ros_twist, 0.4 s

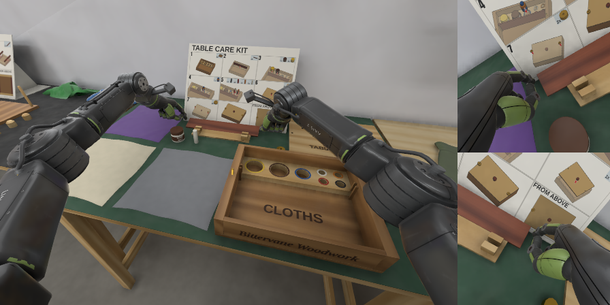R 693 22 22, -1 16 -99, 100 0 -1, 0, tips 32 78 94, 29 110 121, 5 40 64, -10 38 59, -22 38 54. L 698 368 21, 0 -17 -99, -100 1 0, 0, tips 33 -78 95, 29 -110 121, 6 -40 64, -10 -38 59, -22 -38 54. Base. Camera 107 21 413, 76 17 -63, 22 -97 0

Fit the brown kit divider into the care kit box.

right_twist: {linear: {x: 0.001, y: 0.002, z: -0.003}, angular: {x: 0.00, y: 0.00, z: 0.00}}
right_gripper: {position: 0.000}
right_thumb: {thumb_x: 0.000, thumb_y: 0.000, thumb_z: 0.000}
right_index: {index_x: 0.000, index_y: 0.000, index_z: 0.000}
right_middle: {middle_x: 0.000, middle_y: 0.000, middle_z: 0.000}
right_ring: {ring_x: 0.000, ring_y: 0.000, ring_z: 0.000}
right_little: {little_x: 0.000, little_y: 0.000, little_z: 0.000}
left_twist: {linear: {x: -0.001, y: 0.001, z: -0.004}, angular: {x: 0.00, y: 0.00, z: 0.00}}
left_gripper: {position: 0.000}
left_thumb: {thumb_x: 0.000, thumb_y: 0.000, thumb_z: 0.000}
left_index: {index_x: 0.000, index_y: 0.000, index_z: 0.000}
left_middle: {middle_x: 0.000, middle_y: 0.000, middle_z: 0.000}
left_ring: {ring_x: 0.000, ring_y: 0.000, ring_z: 0.000}
left_little: {little_x: 0.000, little_y: 0.000, little_z: 0.000}
cmd_vel: {linear: {x: 0.000, y: 0.000}, angular: {z: 0.000}}
